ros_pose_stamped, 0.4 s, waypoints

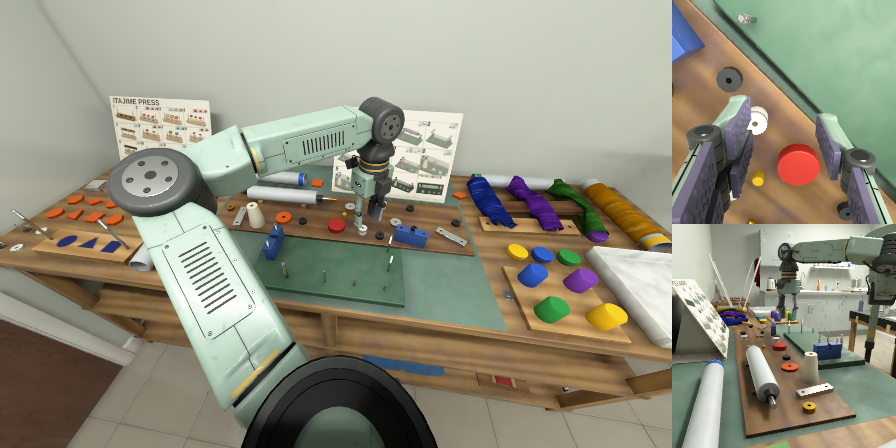R 673 -66 125, 0 0 -100, -63 77 0, 46. Base. Head 2 45. Camera 237 2 531, 71 2 -71, 3 -100 0
pose: {position: {x: 0.6731, y: -0.0655, z: 0.1255}, orientation: {x: 0.336, y: -0.942, z: 0.000, w: 0.001}}
gripper: {position: 0.0455}
base: {forward: 0.0000, left: 0.0000, turn_left: 0.000}
head: {pan: 0.032, tilt: 0.785}

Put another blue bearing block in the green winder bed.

pose: {position: {x: 0.6899, y: -0.1973, z: 0.1129}, orientation: {x: 0.535, y: -0.845, z: 0.003, w: 0.001}}
base: {forward: 0.0000, left: 0.0001, turn_left: 0.000}
